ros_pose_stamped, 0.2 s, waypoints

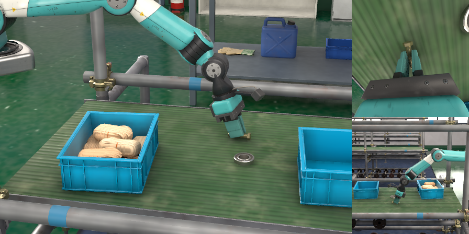R 727 -517 20, 20 -29 -94, -82 -57 0, 11. Camera -174 -1666 698, 48 78 -40, 85 -53 -2
pose: {position: {x: 0.7274, y: -0.5165, z: 0.0197}, orientation: {x: 0.873, y: -0.455, z: 0.155, w: 0.082}}
gripper: {position: 0.0105}

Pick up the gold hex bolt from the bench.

pose: {position: {x: 0.7242, y: -0.5096, z: 0.0258}, orientation: {x: 0.873, y: -0.455, z: 0.156, w: 0.082}}
gripper: {position: 0.0004}
